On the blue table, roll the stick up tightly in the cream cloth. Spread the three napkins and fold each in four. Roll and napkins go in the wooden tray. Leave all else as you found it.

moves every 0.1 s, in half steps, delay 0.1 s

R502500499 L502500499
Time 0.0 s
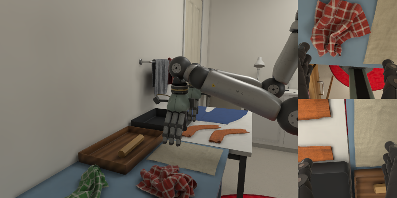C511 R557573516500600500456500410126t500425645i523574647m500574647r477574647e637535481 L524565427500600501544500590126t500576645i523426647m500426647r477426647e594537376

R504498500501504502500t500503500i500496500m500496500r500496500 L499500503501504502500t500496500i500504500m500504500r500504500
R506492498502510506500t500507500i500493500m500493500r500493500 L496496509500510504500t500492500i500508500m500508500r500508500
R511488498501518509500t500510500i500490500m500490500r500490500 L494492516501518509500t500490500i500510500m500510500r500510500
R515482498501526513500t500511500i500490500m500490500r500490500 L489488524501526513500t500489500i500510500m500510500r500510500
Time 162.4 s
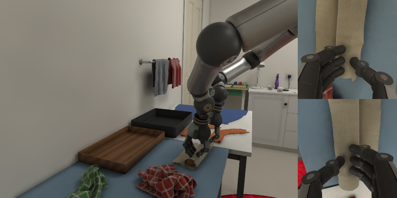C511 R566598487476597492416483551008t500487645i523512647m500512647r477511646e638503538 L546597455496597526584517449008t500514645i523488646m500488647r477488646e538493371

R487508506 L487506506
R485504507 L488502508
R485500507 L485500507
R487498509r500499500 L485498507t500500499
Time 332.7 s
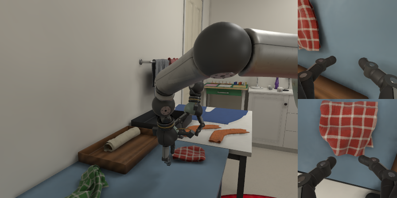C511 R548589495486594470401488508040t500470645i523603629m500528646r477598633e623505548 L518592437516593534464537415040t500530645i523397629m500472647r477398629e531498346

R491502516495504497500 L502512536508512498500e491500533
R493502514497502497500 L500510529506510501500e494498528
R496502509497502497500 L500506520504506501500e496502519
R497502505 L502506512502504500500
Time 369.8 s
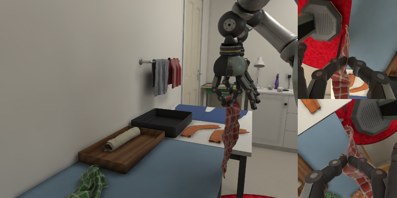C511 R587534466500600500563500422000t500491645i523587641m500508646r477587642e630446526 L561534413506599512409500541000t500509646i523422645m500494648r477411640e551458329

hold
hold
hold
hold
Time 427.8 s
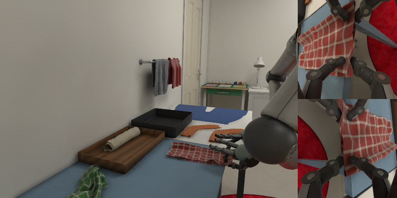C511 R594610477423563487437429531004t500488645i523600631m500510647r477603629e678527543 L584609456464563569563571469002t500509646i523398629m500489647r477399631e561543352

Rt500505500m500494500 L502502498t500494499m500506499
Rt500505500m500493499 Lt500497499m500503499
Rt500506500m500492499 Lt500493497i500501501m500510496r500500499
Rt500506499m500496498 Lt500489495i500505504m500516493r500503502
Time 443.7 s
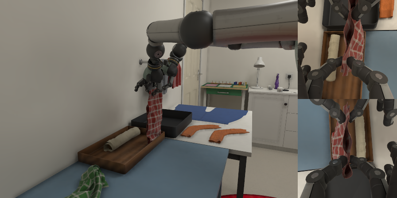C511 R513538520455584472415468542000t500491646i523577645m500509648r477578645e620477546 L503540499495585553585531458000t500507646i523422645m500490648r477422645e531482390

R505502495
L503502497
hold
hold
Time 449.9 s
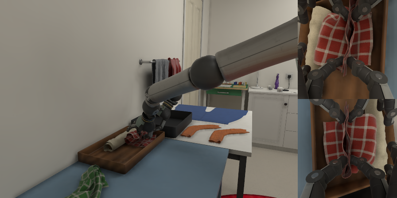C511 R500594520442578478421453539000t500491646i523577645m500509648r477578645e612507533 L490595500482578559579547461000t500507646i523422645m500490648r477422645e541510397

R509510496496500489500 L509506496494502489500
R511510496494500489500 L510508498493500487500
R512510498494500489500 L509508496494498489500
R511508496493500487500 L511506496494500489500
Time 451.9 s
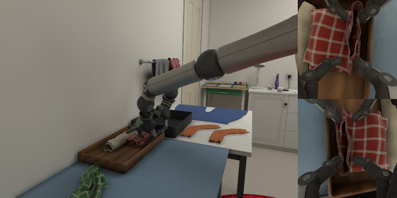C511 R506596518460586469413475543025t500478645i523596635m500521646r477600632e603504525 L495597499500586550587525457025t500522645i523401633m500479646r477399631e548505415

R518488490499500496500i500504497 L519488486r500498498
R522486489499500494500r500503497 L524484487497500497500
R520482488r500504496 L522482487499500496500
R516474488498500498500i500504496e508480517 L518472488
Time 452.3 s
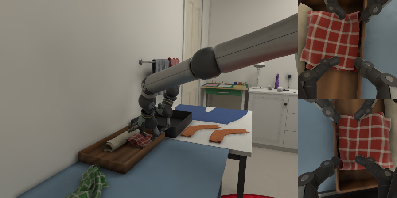C511 R509593516462587468413478544026t500477645i523599633m500521646r477600632e606503530 L498593497503587549588522457025t500522645i523398630m500479646r477399631e542504407

R515468493i500504496r500503498 L516466488500500498500
R509476496 L511476494
R505494497r500503497
hold
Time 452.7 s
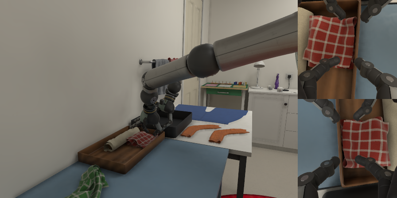C511 R511588515463587468413479544026t500477645i523598633m500521646r477602630e609500533 L500589495504587549588521457025t500522645i523398630m500479646r477399631e539502402

Rr500501499
hold
L503498495
R503498497e493502497 Le498504502
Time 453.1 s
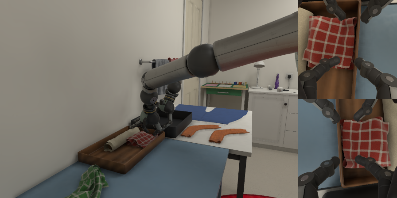C511 R511589515463587467413479544026t500477645i523598633m500521646r477603629e609500533 L500589496504587549588521457025t500522645i523398630m500479646r477399631e539502401

Re496506501 Le496510501
Re497510503 Le496512499
Re497512503 L502496500e494512499
R502498500e497514503 Le493516497
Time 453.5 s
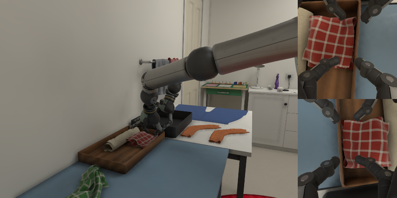C511 R511589515463587467413479544026t500477645i523598633m500521646r477603629e610502535 L500589496504587549588521457025t500522645i523398630m500479646r477399631e538505399

Re497516503 Le493516497
Re497516503 Le494516499
Re497516503 Le494516501
Re496518501 L502500498e494518501
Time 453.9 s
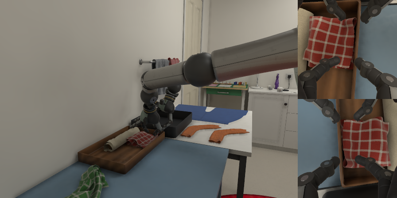C511 R511588516463587467413479544026t500477645i523598633m500521646r477603629e611506537 L500588496504587549588521457025t500522645i523398630m500479646r477399631e536509397

Re494518501 Le496518501
Re494516501 L502500498e497516503
R502502498e494516499 Le497516503
Re494514499 L502502498e497514505
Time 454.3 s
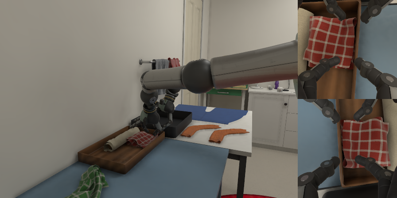C511 R511589515463587467413479544026t500477645i523598633m500521646r477603629e611510538 L500589495504587549588521457025t500522645i523398630m500479646r477399631e534514396

Le499508506
hold
hold
R503502497
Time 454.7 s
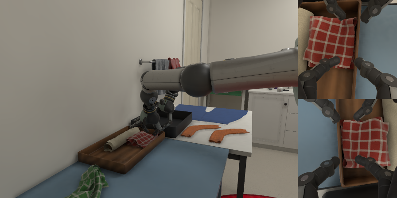C511 R511588516463587467413479544026t500477645i523598633m500521646r477603629e612512539 L500588495504587549588521457025t500522645i523398630m500479646r477399631e534515395

hold
hold
R491498504503500503500 L492496502501500504500r500498498
R480492510506498507500t500504500m500497500 L481490506504500507500t500496500m500503500
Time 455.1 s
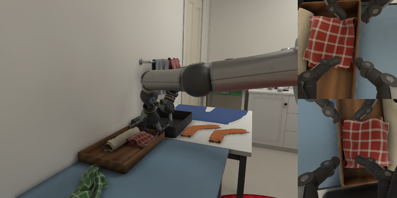C511 R510588516462587468413478544026t500477645i523598633m500521646r477603629e611512539 L499588496503587549588522457025t500522645i523398630m500479646r477399631e534515396

R467488517506498511500m500493500 L468488513507500513500m500506500
R456490522507500515500t500505500m500491500 L459488517508500517500t500496500m500504500
R452496522510500516500t500505500m500496500 L453492518508500517500t500496500m500504500
R452500524510500516500t500505500m500496500 L451498521510500516500t500496500m500504500
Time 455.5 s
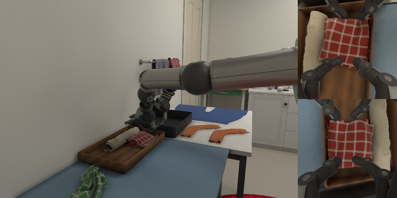C511 R501586521454584472415467541015t500482645i523598633m500514646r477603629e608511536 L490586500494584553585533458017t500518645i523398630m500484646r477400631e535514398

R450508527507500515500t500505500 L452506522507500515500t500496500
R452516524505500513500t500502499i500504497m500495499r500499501 L454516522507500513500t500499500m500501500
R459526521504502511500t500501500i500504496m500499500r500500501 L459526521506500511500t500496499i500501500m500506498r500499499
R467536517506502509500t500501500m500498500 L466542513504498509500t500498500i500499499m500502500r500497498e550518581
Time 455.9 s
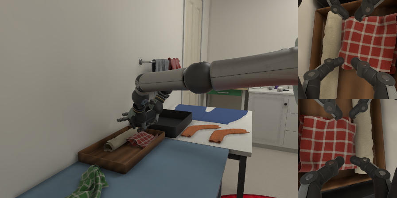C511 R490589527446581476419457540008t500486644i523600631m500511646r477602629e602514529 L479589505487581558581543459010t500515645i523398630m500487646r477400632e540515409

R478540511503500505500t500505498i500500499m500493497r500497503 L479542508t500497499i500500499m500504499r500498498e559524584
R489542504t500499500i500501499m500500501r500499500 L487536505503498503500t500500501m500498502r500497497
R494540501t500500501i500501499m500502501r500501499 L492530502t500499500m500502500r500499499
R498538498 L497536497500500502500t500495498i500499499m500508497r500503503
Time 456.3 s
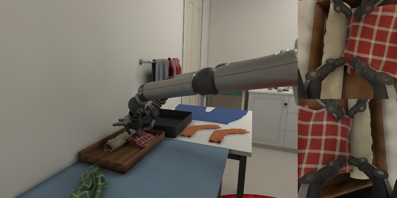C511 R486598529444580477420455539005t500487644i523602629m500510646r477600632e595519518 L475597508484579559580545461007t500513645i523402633m500489646r477398629e550522421

R500532498r500504496 L499534494t500500501i500496496m500499500r500499500
R503526497 L503528495t500501501i500496496m500497501
R505518497r500503497e497514484 L507520494i500496496e499518486
R506512499r500504497e498504488 L509512494e499510488
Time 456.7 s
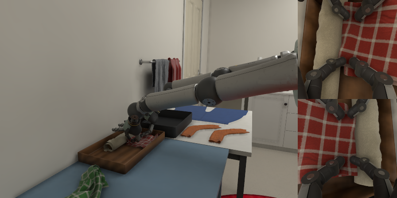C511 R485605530444580477420455539007t500487645i523602629m500512647r477600631e591524510 L474604508484579559580545460006t500513645i523402634m500489646r477398630e551528420

Rt500499500e498504492 L510504490t500501500
Rr500503497 L509506492e502506500
R507504496r500500499
Lt500502500i500496497
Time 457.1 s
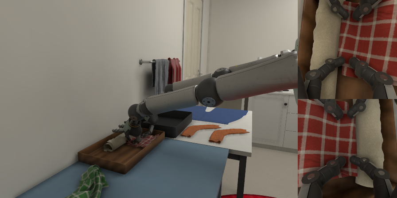C511 R485605529444580477420455539005t500489644i523602629m500512647r477603629e592524510 L475604508484579559580546461006t500512644i523403634m500488646r477399630e551529420

Rt500497501 Lt500503501
Rt500496501 L505500493
R504502499504502499500r500500501 L502492489i500496496
R502502500507504496500t500495502r500499501 L503480483t500503501e460442476
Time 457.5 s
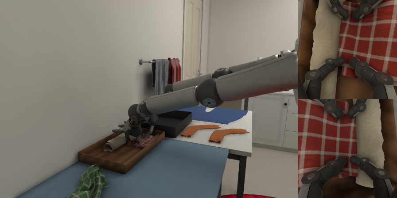C511 R484605529444580478420455539006t500488644i523602629m500512647r477602629e591524509 L474604507484580559580545460007t500513645i523400632m500488646r477399630e550527419

R502504498513508493500r500500501e496490499 L504462472t500503501i500496497e440422449
R505506493517510492500t500495502 L505446464t500501500e441430433
R510506500515508493500 L504446450t500499500e447442423
R511506506513506493500t500494503 L504450444i500499499e457448423
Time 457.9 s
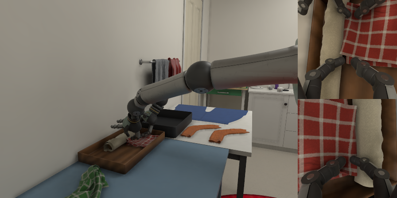C511 R484605530447584489420455539006t500488644i523602629m500512647r477603629e591521510 L474594500483579559580546461009t500515645i523398629m500488646r477399630e536511403

R514506509513506495500 L502456434e467452419
R515506511513508495500t500493503 L505462427
R515506513511508494500 L508468423
R515506511511506494500t500492503 L512472422
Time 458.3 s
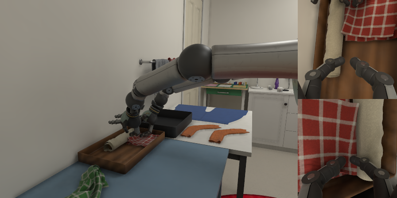C511 R485605532450587499420454539006t500488644i523602629m500512647r477602629e591519511 L474585484483579559580546461008t500514645i523398629m500488646r477399630e529501383

R515508511513506493500 L514476419
R515508513511506494500t500492503 L513478426e496470425
R514508509507504496500t500491503 L508488451
L505496485
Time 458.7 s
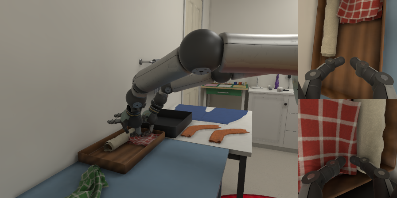C511 R486605534453588507420454539006t500488645i523602629m500512647r477602629e590518509 L476580468483579559580546461008t500514645i523398629m500488646r477399630e528496366

hold
Rt500491503
hold
hold
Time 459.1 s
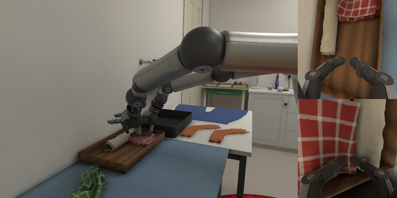C511 R486605535453588507420454539007t500487645i523602629m500512647r477602629e590518510 L477580469484579559580546461008t500514645i523398629m500488646r477399630e528496366

Rt500491503 L500502500
L500502502
Rt500490503
hold
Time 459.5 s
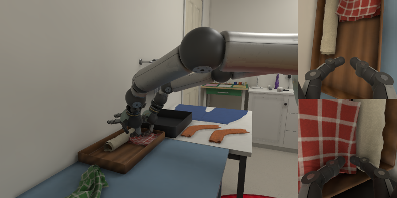C511 R486605535453588507420454539007t500487645i523602629m500512647r477602629e590518510 L476580469484579559580546461008t500514645i523398629m500488646r477399630e528496366

hold
R508504498t500487502m500503500 L505496483496498499500t500503500m500497500
R510500498t500483502m500506500 L506488460493494497500t500507500m500493500
R511492496t500479501m500510500 L507480437491490498500t500510500m500490500
R511486494t500476500m500511500 L510476422487488497500t500509500m500491500
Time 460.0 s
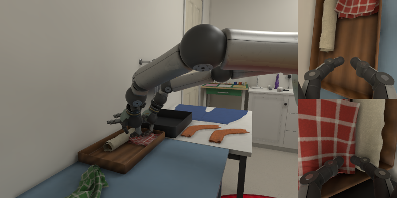C511 R486604535453588507420454539016t500481645i523602629m500515647r477602629e591516512 L477579463483581556582543462015t500517645i523398629m500484646r477399630e529493360

R510480492t500476499m500511500 L512474414485486495500e509462457
R510476492t500481498m500508500 L514478411485486495500e512462459
R511472494t500497499 L516482413483486495500
R511472494t500508500 L516488413482486494500
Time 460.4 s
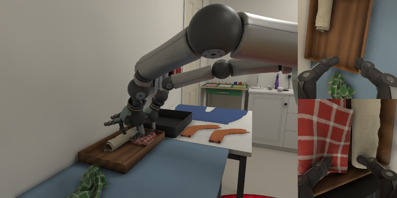C511 R488599533454588507420455539051t500458645i523602629m500527647r477602629e593512517 L479573443480587544587537466029t500524645i523398629m500477646r477399630e532486348

R513472493500494498500t500513500 L519492414484486493500
R515470495499486496500 L521498414486488493500
R517468492499476496500 L523502413486488493500e516486460
R523468493501468494500 L522504411488488492500e518488459
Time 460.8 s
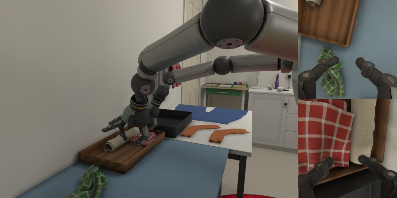C511 R490593532455589504416456533042t500468645i523602629m500528647r477602629e595507521 L483572424480593532591529472030t500524645i523398629m500477646r477399630e535483338

R527466492500464492500t500502500 L525506413489490494500e518498457
R529466490498466492500 L527510413488490492500e517516454
R530466489498466492500 L525512415490490492500
R532466489498464492500 L527514415490488492500
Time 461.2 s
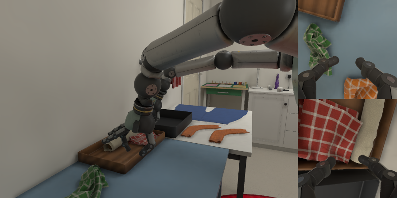C511 R495585529460591493409461510040t500470645i523602629m500528647r477602629e597500524 L488574404483596523595522478030t500524645i523398629m500477646r477399630e540485326

R534466489498464492500 L528512420488488492500
R536468486498466492500 L528512429488490492500
R536470488500466492500 L526514439488490492500
R534472489501464494500 L525514446488488492500
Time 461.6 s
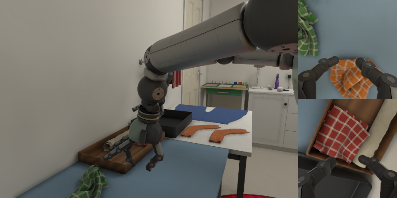C511 R502578526469593482407466485040t500470645i523602629m500528647r477602629e598493526 L493576387487598514598515484030t500524645i523398629m500477646r477399630e545487318

R532478487503464495500 L523512456491490494500
R530480488506466501500 L522512469493494495500
R532482489511466504500e519464514 L521512475495496497500
R535482491512466508500 L524512477497496497500e508500490
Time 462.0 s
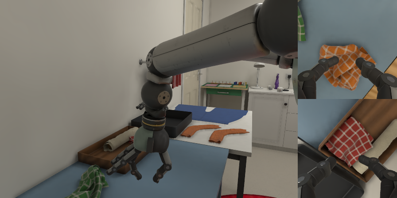C511 R508572523475595479414468459040t500470645i523602629m500528647r477602629e602486528 L498579378491599507599510490030t500524645i523398629m500477646r477399630e547489315

R534482489512468508500 L522510477498496498500
R532484489514468507500 L520510477498496498500
R532486489514466507500 L518512478498496498500
R532486489512466508500 L518514478498496498500
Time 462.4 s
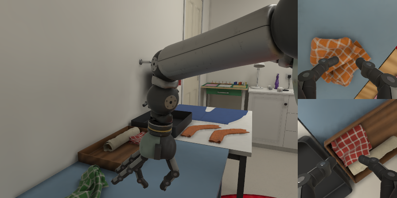C511 R515568521475595482430469436040t500470645i523602629m500528647r477602629e608480533 L502581372492600506599508493030t500524645i523398629m500477646r477399630e550490311

R533484491512468508500 L519514482497496497500
R533486491514468507500 L519512484
R533488491514466507500 L519512484498498498500
R531488493512468508500e524472509 L517512484498496498500
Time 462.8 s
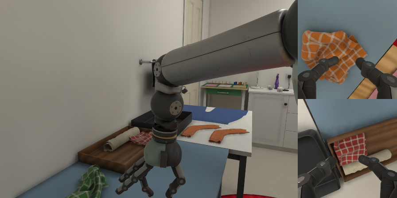C511 R522565518473595486450474417040t500470645i523602629m500528647r477602629e615474537 L505584368494600504600506495030t500524645i523398629m500477646r477399630e552492308

R531488493512468510500 L513512485497496497500
R531490491514466507500 L514512487497496497500
R531492491514466507500 L512512489
R529492492512468508500e524498515 L510510492500496498500
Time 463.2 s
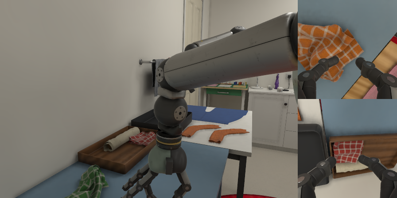C511 R528562516471595488475480405040t500470645i523602629m500528647r477602629e620469539 L508587365496600502600504498030t500524645i523398629m500477646r477399630e553493307

R529494494512468508500e524504517 L511510494498496498500
R528494496512468508500e523494512 L507510496498496498500
R527494494508466510500e527490511 L505510497
R525496495504466511500 L505508497498498498500
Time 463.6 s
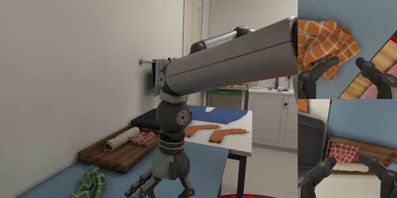C511 R533560515467594489501489401040t500470645i523602629m500528647r477602629e627468543 L509589363498600501600502501030t500524645i523398629m500477646r477399630e553494307

R525498495499468513500 L507508496
R524498497493468514500e543524532 L506508499
R524500497488468513500e544538536 L506510499
R524500497489468515500 L504508499
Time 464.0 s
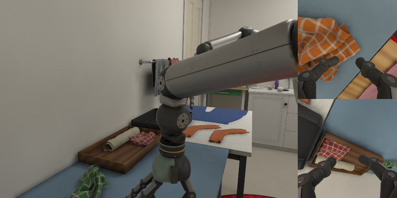C511 R538559513462590478527488404040t500470645i523602629m500528647r477602629e637473549 L510591362498600500600502501030t500524645i523398629m500477646r477399630e552494307

R524500497491468514500 L503508497
R522498495491468514500 L503508497
R522500495489468515500 L503510497502498500500
R522500497488468513500 L503508497
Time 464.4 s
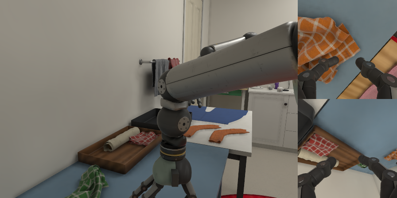C511 R543559512460583462551486415040t500470645i523602629m500528647r477602629e645478554 L511592362498600500600502502030t500524645i523398629m500477646r477399630e553495307

R520500500490468512500 L503508497
R520500498491468514500 L503508497
R520500496489466515500 L503508497500500498500
R518500496489468515500e503522505 L504508499
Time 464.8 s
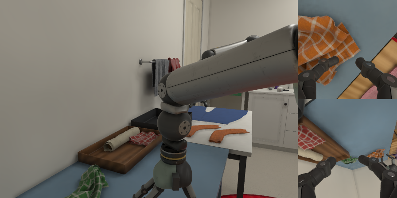C511 R547558511463576446571486431040t500470645i523602629m500528647r477602629e649482556 L511594361499600501600501502030t500524645i523398629m500477646r477399630e553495307

R518502498489468515500 L502508500e497508503
R518502498491468514500 L502508500
R516500499491468514500 L503506497
R516500497491466514500 L502506498
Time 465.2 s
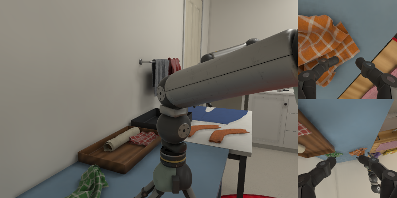C511 R551558510470567433587491452040t500470645i523602629m500528647r477602629e648485556 L511596361500600500600500502030t500524645i523398629m500477646r477399630e553497307

R516502497491466514500 L502508500500498500500
R514502497490470512500 L502506500
R510502498492476510500 L502504500
R508502498493482508500
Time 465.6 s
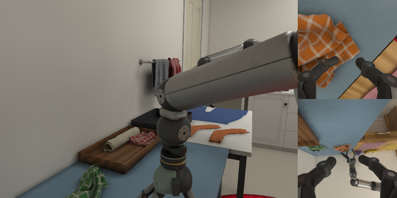C511 R553558510481560422597498475040t500470645i523602629m500528647r477602629e644485555 L511597361500600500600500503030t500524645i523398629m500477646r477399630e553497307

R506502501497490505500
hold
hold
hold
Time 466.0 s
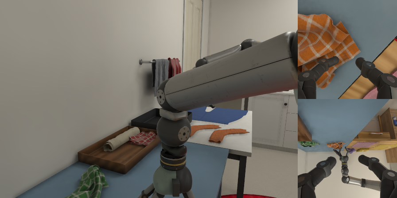C511 R554558510485558420598500481040t500470645i523602629m500528647r477602629e642485555 L511597361500600500600500503030t500524645i523398629m500477646r477399630e553497307

L502502500
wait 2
R502502502
hold
R502502500
hold
L502504502
L505518503
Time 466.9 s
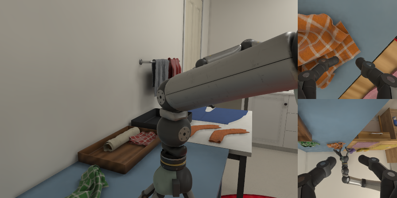C511 R554558510485558420598500481040t500470645i523602629m500528647r477602629e642486555 L511597361500600500600500503030t500524645i523398629m500477646r477399630e552497307

L507532503498500498500
L505536503e486514511
L502534502
L502528498
